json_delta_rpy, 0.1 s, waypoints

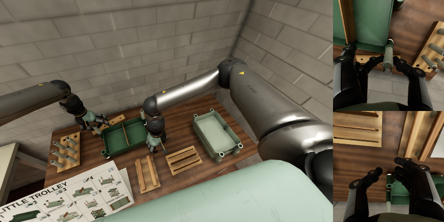R 411 -56 164, 0 1 -100, -26 97 1, 27, tips 0 -23 145, 23 22 147, 0 22 147, -23 21 146. L 620 272 171, 1 -4 -100, -25 97 -4, 14, tips 0 16 143, 23 -78 145, 0 -15 146, -23 -78 145. Base. Camera 129 -20 830, 59 -17 -79, -28 -96 0

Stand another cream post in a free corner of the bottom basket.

{"right": {"position": {"x": -0.6, "y": 0.4, "z": 0.3}, "rotation": {"roll": 0.6, "pitch": 0.3, "yaw": 0.1}, "thumb": {"thumb_x": 0.0, "thumb_y": -0.1, "thumb_z": -0.1}, "index": {"index_x": 0.0, "index_y": -0.7, "index_z": -0.2}, "middle": {"middle_x": 0.0, "middle_y": -0.5, "middle_z": -0.2}, "ring": {"ring_x": 0.0, "ring_y": 0.7, "ring_z": -0.2}}, "left": {"position": {"x": 0.4, "y": -0.4, "z": -13.0}, "rotation": {"roll": 0.0, "pitch": -0.1, "yaw": 0.0}, "grip": 0.00, "thumb": {"thumb_x": 0.0, "thumb_y": -37.6, "thumb_z": -24.5}, "index": {"index_x": 0.0, "index_y": -0.6, "index_z": -0.2}, "middle": {"middle_x": 0.0, "middle_y": 54.0, "middle_z": -49.5}, "ring": {"ring_x": 0.0, "ring_y": -1.1, "ring_z": -0.3}}, "base": {"forward": 0.7, "left": 0.6, "turn_left": 0.0}}
